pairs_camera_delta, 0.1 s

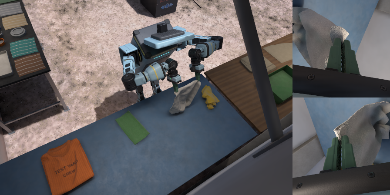R 221 -53 1440, 24 85 47, -50 -31 81, 4. L 402 -143 1513, 24 86 45, 49 30 -82, 4. Base. Camera 2323, 6 -56 -83

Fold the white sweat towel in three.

R: position x=+11 y=-2 z=-43 rotation rx=-4.7 ry=+2.9 rz=-1.1 grip=-4 | L: position x=+12 y=-3 z=-43 rotation rx=-4.2 ry=+2.1 rz=-1.7 grip=+2 | base forward=+0 left=+0 turn_left=+0.0
